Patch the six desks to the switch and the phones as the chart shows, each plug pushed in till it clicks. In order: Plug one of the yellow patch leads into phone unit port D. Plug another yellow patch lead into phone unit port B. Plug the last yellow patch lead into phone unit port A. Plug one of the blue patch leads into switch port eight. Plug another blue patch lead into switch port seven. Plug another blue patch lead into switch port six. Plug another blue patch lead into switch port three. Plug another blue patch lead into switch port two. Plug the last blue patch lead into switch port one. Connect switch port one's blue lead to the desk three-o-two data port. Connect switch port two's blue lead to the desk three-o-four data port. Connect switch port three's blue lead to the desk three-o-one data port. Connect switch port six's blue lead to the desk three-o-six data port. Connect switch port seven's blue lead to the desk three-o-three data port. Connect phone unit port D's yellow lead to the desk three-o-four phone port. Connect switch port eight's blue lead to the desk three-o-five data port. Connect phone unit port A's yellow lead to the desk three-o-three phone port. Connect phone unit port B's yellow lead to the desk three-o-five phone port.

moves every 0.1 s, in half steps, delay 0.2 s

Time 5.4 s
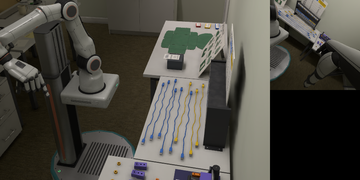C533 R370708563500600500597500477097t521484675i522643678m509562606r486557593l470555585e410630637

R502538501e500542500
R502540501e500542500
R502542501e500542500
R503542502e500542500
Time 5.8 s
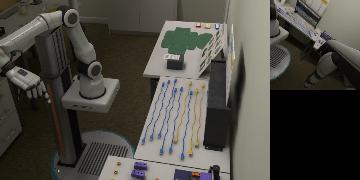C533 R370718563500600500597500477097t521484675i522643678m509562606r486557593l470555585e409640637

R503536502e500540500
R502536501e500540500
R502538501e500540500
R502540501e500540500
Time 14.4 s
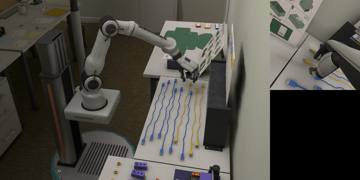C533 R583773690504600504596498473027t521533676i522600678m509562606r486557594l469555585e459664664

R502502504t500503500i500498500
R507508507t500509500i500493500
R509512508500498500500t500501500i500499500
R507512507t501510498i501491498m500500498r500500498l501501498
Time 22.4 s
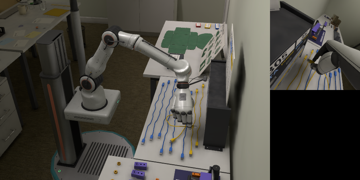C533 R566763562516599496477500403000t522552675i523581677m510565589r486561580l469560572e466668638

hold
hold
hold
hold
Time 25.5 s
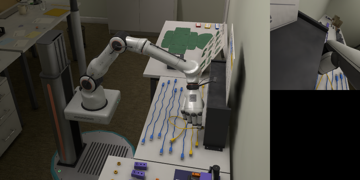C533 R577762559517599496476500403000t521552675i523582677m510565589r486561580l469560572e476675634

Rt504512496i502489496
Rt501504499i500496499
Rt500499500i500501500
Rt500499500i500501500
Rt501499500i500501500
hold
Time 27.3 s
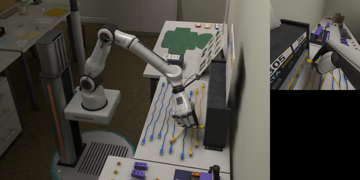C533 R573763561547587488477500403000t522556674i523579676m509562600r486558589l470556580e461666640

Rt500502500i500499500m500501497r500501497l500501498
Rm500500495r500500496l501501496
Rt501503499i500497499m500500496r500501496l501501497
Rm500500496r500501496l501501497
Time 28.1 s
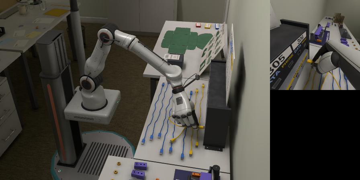C533 R573763561547587488477500403000t521556675i523580676m509562594r486559583l470558576e461665640

R507498500t501504499i501496499r499502498l500501498
R510498499t501506498i501494498m500501498
R514498500t502508498i501492498m500501499
R516498501t503510497i502490497
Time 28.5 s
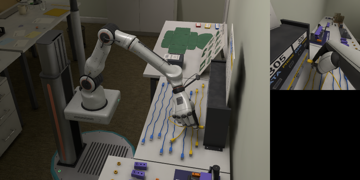C533 R573763561547588488476500403000t520556675i523581676m509563590r486560580l469559573e461666640

R519498500t503511497i502488496
R521498501t504513496i503485495
R519500500
hold
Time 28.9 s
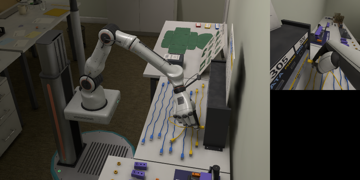C533 R574763560547588488475500403000t519558674i523582677m509564589r485561580l469559572e462666639

Ri503484495
hold
R513500501
R506500502
R499498502
R499498502t503507497i502489496m500500503r500499502l501499502
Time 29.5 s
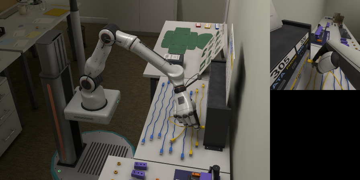C533 R575763561547588488475500403000t520558674i523581677m509564589r485561580l469559572e463666639

Rt501497500i500498499m500498510r500497509l501498505
Rt500491502i499504501m500496512r500498507l502496508
Rt500490502i499505501m499499511r500498510l501497509
Rt500491502i499505501m499500507r500499507
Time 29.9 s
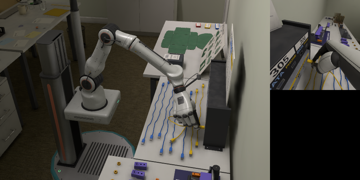C533 R575763561547587488476500403000t521556675i523581677m509562595r486558585l469558576e462666639

Rt500496501i499502501r500498504l500500504
Rt501500500m500501503r500500502
Rt500501500i500499500
Rt500501500
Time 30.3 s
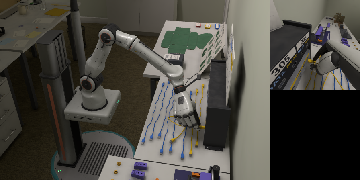C533 R575763561547587488477500403006t521546677i522587679m509561604r486557593l470555584e462666639

hold
R493490500
R483474504
R467458510t500495500i499505500
R449446517500498500500t500489500i499511500
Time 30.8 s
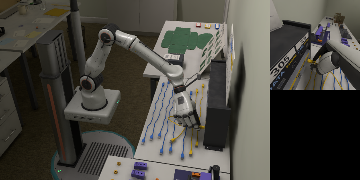C533 R575762561547587488477500403005t521547677i522586678m509562606r486557594l470555584e461666640

R438450534499490502500t500486500i499514500
R439466559497478505500
R447484576495470508500
R454494580494466510500
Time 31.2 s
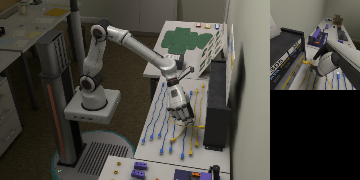C533 R565752565548587489480499402020t521538677i521595678m509562606r486557594l470555584e449661645

R463500581495464511500
R471500583495464511500
R481500583495466511500
R490500583495464511500
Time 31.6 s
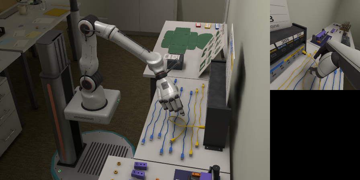C533 R555750582543590496504493400027t521533677i521600678m509562606r486557594l470555584e432657653

R504502583496464510500
R516502583496464510500
R526502585495464511500
R535502586495462511500
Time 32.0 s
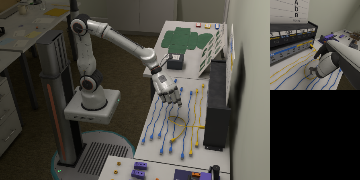C533 R552751600537593501529490405027t521533677i521600678m509562606r486557594l470555584e422657656

R541502585496464510500
R542502583496464507500
R542502586495462508500
R541502588496464510500
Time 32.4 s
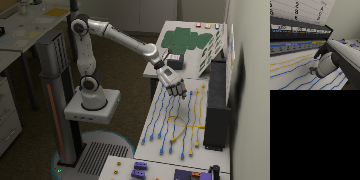C533 R558751619528596505554489416027t521533677i521600678m509562606r486557594l470555584e423657655

R542502586496464510500
R542502586495464508500
R542504586496464507500
R545508586497464508500
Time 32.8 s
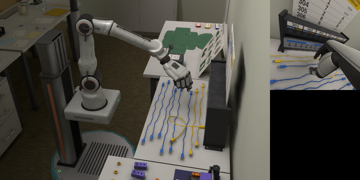C533 R567752638519598507575490435027t521533677i521600678m509562606r486557594l470555584e430657654

R551520580497466508500
R558536572497468508500
R565554562497470505500
R567566547498474503500
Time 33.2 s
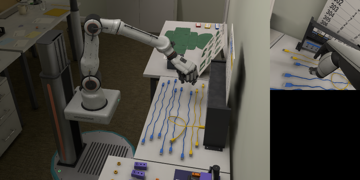C533 R576754656511599506590493456027t521533677i521600678m509562606r486557594l470555584e441658656

R558564532498482503500
R544550521499488502500
R526530512
R510512504502498497500
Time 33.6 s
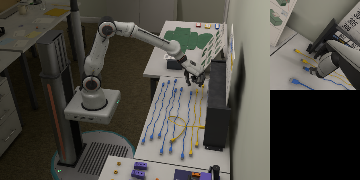C533 R590767666504600504597497474027t521533677i521600678m509562606r486557594l470555584e459663658

hold
hold
R501498498
R502502501t500507500i500494500
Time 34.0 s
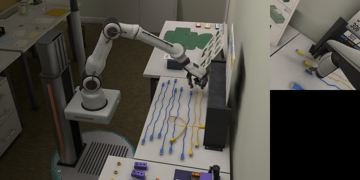C533 R593772668504600504597497477027t521533677i521600678m509562606r486557594l470555584e463665658

R501508503500498500500i500489500
R501514506t500507500i500494500
R501516506t500505500i500494500
R501516506t500502499i500497499
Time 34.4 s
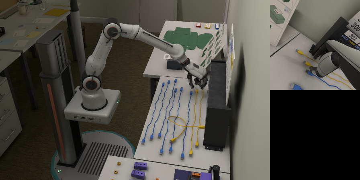C533 R593773668504600504597497478020t521538677i521595678m509562606r486557594l470555584e464666659

R501516506500498500500t501507498i501490498m500500497r500500498l500500498
R500516504t500501500i500498500m500499500r500500501l501500500
R499516502t501507499i501493499m500500498r500500498l501500499
R497518501t499498501i499504501m500500501r500500501l500500501
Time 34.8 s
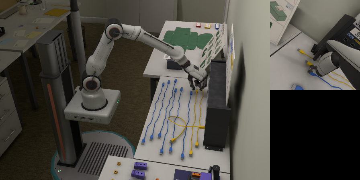C533 R594777670504600504598497478011t522543676i522588677m509562605r486557593l470555584e467667659

R497516501m500500501l500500501
R497510501501500498500t499497501
hold
hold
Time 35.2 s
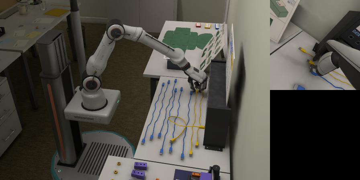C533 R594781670504600504598497479008t521545676i522587678m509562605r486557593l470555584e468668659

R498504499
Rt501498501
Rt501505500i501495500
hold
Rt501506500i501495500
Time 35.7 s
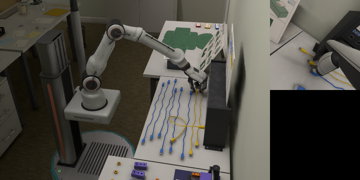C533 R595781671504600505598497479009t521545677i522588678m509562606r486557594l470555585e468668659

Rt500505500i500495500
Rt500505500i500495500
Rt500506500i500495500
Rt501508498i501494498m500500499r500500499l500500499
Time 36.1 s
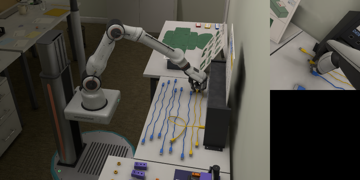C533 R594780671504600505598497479002t521549677i523582679m509562606r486557594l470555585e468668659

Rt501515495i502487495m500500495r500500496l501500496
Rt502521492i503481492
Rm500500495r500500496l501501496
Rt502522493i503481493m500500495r500500496l501501496
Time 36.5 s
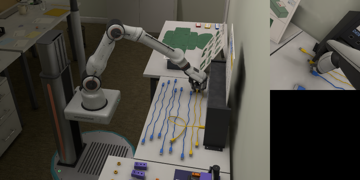C533 R594781671504600505598497479000t521550677i523580678m509562603r486557591l470555582e468668659

Rr500500496
Rm500500496r500501496l500501497
Rm500500496r500501496l500501497
hold
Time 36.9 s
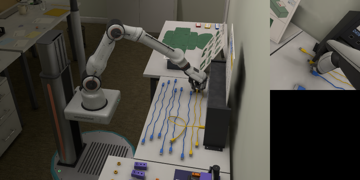C533 R594781671504600505598497479000t521550677i523580678m509562597r486557586l470556578e468668659

R497498498m500500496r500501496l500501497
R497488498m500500496
R495472497500502500500
R489454495500504500500m500501497r499502498l500501499
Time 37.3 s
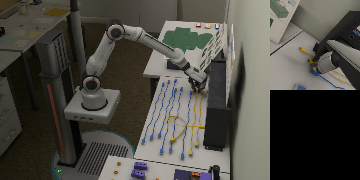C533 R594780671504600505598497479000t521551677i523580678m509562593r486558582l470558574e468668659

R468442494501512498500
R443434490501522498500
R424430485501530498500
R416428482501534498500
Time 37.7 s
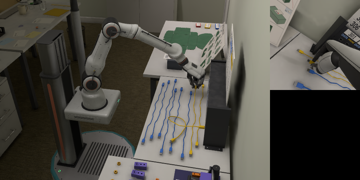C533 R590771670505600505596497472000t521551677i523580678m509563589r486560580l469559573e462665659

R414432479502536501500
R417440471502536501500
R422448462502536501500
R428456452502536501500
